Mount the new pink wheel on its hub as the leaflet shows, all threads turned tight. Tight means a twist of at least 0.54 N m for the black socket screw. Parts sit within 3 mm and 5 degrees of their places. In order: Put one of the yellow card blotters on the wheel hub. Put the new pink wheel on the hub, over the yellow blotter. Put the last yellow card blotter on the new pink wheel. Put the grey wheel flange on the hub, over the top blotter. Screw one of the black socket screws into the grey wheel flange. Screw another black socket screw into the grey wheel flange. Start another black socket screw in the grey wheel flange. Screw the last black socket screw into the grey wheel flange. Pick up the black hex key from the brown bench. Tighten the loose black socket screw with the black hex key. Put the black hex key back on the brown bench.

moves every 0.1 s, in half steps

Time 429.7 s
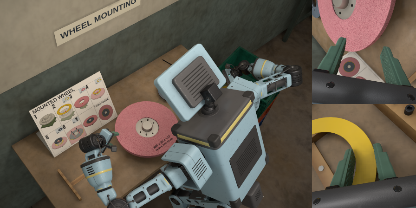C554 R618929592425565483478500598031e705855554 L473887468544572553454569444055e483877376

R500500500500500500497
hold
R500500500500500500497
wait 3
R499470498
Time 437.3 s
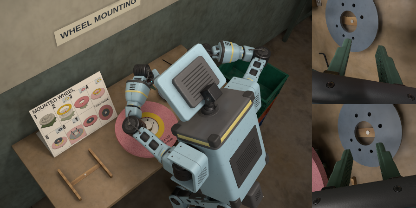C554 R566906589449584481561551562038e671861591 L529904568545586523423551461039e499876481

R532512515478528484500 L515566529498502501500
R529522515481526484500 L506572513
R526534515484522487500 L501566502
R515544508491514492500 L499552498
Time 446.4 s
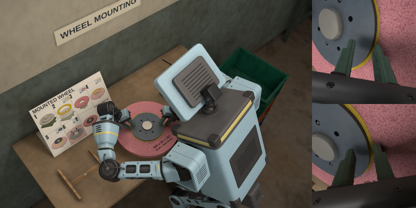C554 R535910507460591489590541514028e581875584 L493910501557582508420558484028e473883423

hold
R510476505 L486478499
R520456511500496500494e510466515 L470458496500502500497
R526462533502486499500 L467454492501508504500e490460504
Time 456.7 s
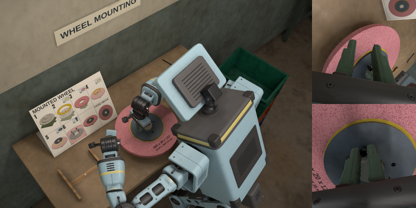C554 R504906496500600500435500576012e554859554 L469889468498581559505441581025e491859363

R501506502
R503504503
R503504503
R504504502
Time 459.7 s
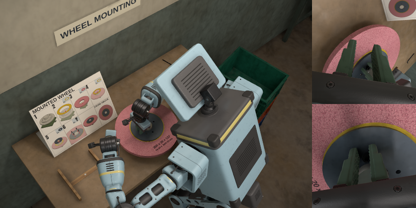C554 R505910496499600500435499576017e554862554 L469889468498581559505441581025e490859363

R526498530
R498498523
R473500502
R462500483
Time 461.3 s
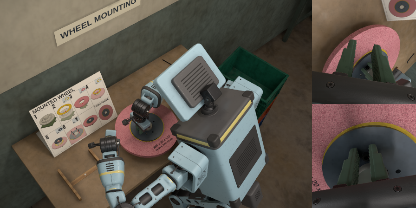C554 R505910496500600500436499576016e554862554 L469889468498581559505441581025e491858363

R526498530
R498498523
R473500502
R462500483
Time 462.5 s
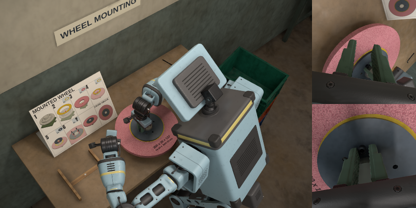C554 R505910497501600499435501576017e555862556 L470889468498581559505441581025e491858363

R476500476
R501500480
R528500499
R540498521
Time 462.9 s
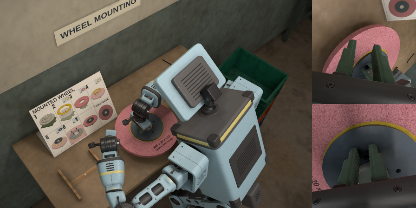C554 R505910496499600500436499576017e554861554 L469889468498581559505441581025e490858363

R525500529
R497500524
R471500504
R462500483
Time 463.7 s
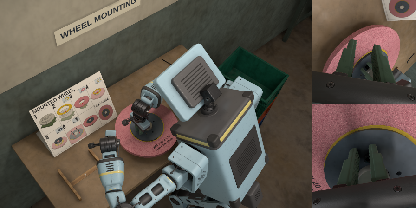C554 R503910494498600499435499576017e554862553 L468889468498581559505441581025e491859363

R531500536
R518502542
R485500513
R463502485
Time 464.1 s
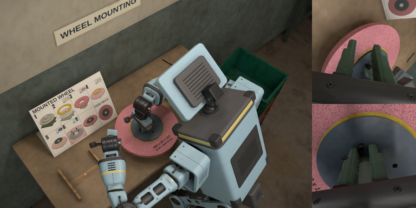C554 R505910497500600499435501576017e555862557 L470889468497581559506441581025e491858363

R477502483
R502500493
R517500507
R513500509
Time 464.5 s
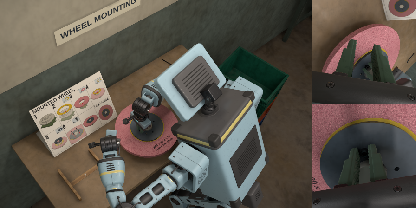C554 R505910497500600500436500576015e554862555 L469889469498581559505441581025e491859363

R505500506
hold
hold
hold
R501474502
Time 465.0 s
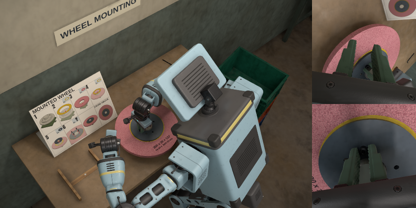C554 R505910497500600500435500576015e555862556 L469889468498581559505441581025e491859363

R505454506500500500507
R525460529
R546480553
R561492571
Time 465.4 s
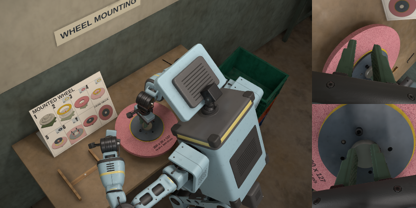C554 R511903503500600500435500576022e559858562 L469889468498581559505441581025e491858363

R568498579
R571498582
R572498580
R571500579
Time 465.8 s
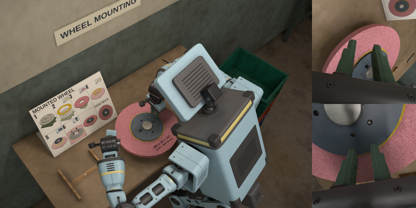C554 R524902518500600500435500576022e573859580 L469889468498581559505441581025e491858363

R569500580
R571500582
R571500582
R571502579
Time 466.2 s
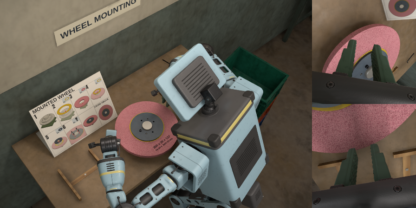C554 R541902538500600500435500576022e593861594 L469889468498581559505441581025e491859363

R571504579e603498540
R569506580
R571506582
R569506580
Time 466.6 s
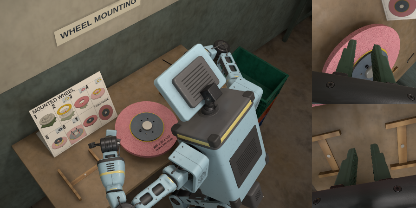C554 R557903555500600500435500576022e617862601 L469889468498581559505441581025e491859363

R569508580
R569510580
R569510580
R569512580e606490482
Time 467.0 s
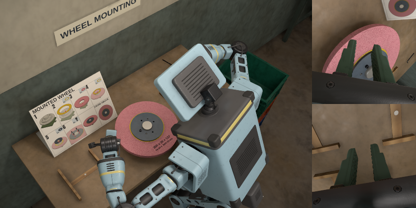C554 R572905572500600500435500576022e642862601 L469889468498581559505441581025e491859363

R569512580
R571514579
R571514579
R571514582503500500500
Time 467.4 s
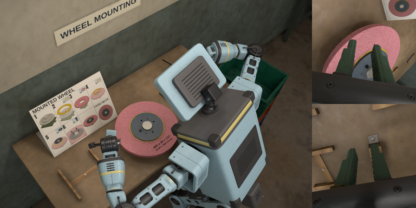C554 R587908590500600499435501576022e663860595 L469889468498581559505441581025e491858363

R571514582
R568516579
R561520571
R541530544
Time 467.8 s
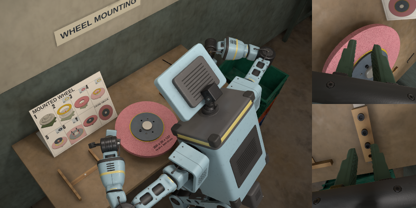C554 R602912606500600500435500576022e676858588 L469889468498581559505441581025e491858363

R517538517
R504526505
hold
hold
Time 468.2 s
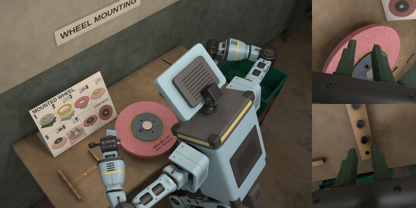C554 R604917609500600500435500576022e678858587 L469889468498581559505441581025e491858363

R499500498
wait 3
R497500500
hold
R500500500
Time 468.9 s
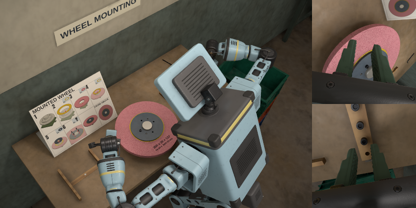C554 R604917609500600500435500576022e677858587 L469889468498581559505441581025e491858363

hold
hold
R500518500
R500534500
R500538500
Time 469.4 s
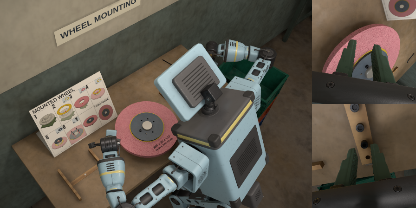C554 R604922609500600500435500576022e677859587 L469889468498581559505441581025e491858363

R500532500
R500526500
R500520500
hold
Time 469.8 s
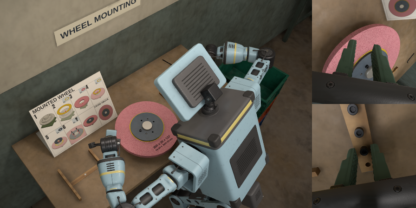C554 R604927609500600500435500576022e677859588 L469889468498581559505441581025e491858363

hold
R501500502
R501500502500500500478
hold
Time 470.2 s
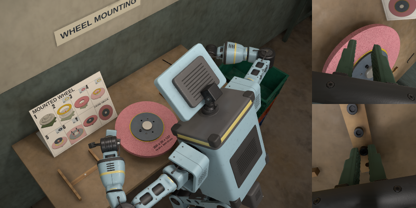C554 R604927609500600500435500576013e677859588 L469889468498581559505441581025e491858363

hold
hold
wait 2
R499478498
R499456498
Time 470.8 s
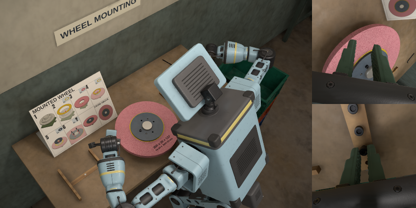C554 R604924609500600501435500576012e677859588 L469889468498581559505441581025e491858363

R499448498
R496450495
R483458480
R466466461
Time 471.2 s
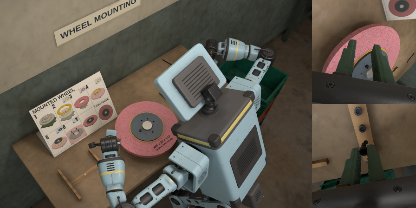C554 R601914606500600501436500576012e677858588 L469889468498581559505441581025e491858363

R448472439
R435476424
R428476417e432508538
R428476414e421502537
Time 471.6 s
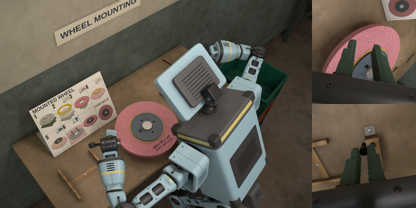C554 R587908589500600501435499576012e666860594 L469889468498581559505441581025e491858363

R428476414
R430480415
R428480417
R428482414
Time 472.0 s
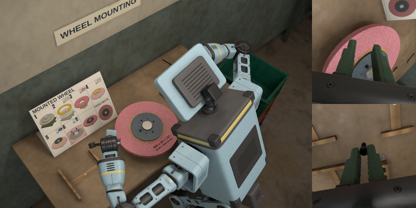C554 R572904571500600501435499576012e644861601 L469889468498581559505441581025e491859363

R428486414e383494511
R428488414497500500500
R428490414
R428494414
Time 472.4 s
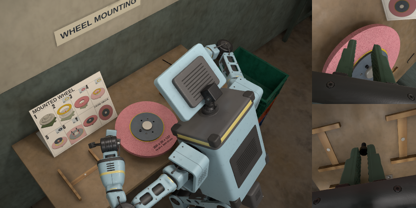C554 R556901552501600500435500576012e617861601 L469889468498581559505441581025e491858363

R428496414
R427498412e386490463
R427502412
R428504414
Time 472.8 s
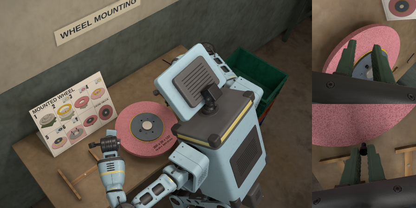C554 R540901534501600500435500576012e592859593 L469889468498581559505441581025e491858363

R430504415
R430502415
R434504420
R443508431
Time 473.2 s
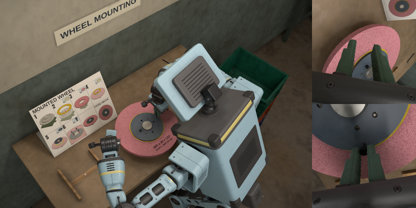C554 R526902516501600500435500576012e572859579 L469889468498581559505441581025e491858363

R463520458
R484530482
R497522497
hold
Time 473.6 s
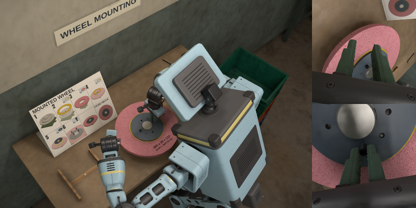C554 R522905512500600500435500576012e567861573 L469889468498581559505441581025e491858363

hold
hold
R503510503
R507510505
R508512506
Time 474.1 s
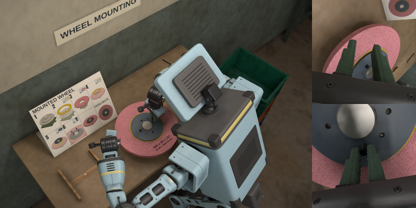C554 R522905512499600500435500576012e567861574 L469889468498581559505441581025e491858363

R508516506
R507520505
R497500500500500500500
hold
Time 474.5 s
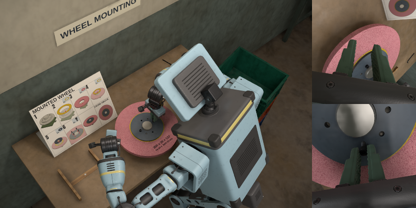C554 R522905512499600500435499576012e567861574 L469889468498581559505441581025e491858363

hold
R503500500
hold
hold
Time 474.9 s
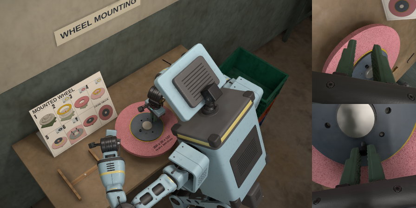C554 R523905512499600500435500576012e567861574 L469889468498581559505441581025e491858363

R503494503
R504488505
R504488505
hold
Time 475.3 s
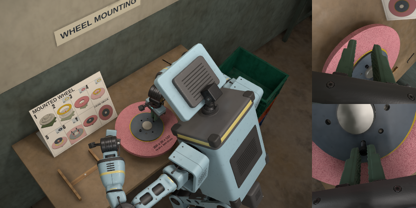C554 R523904513499600500435500576012e568860575 L469889468498581559505441581025e491858363

R500500500
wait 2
R504502502
R507506505
R505508503
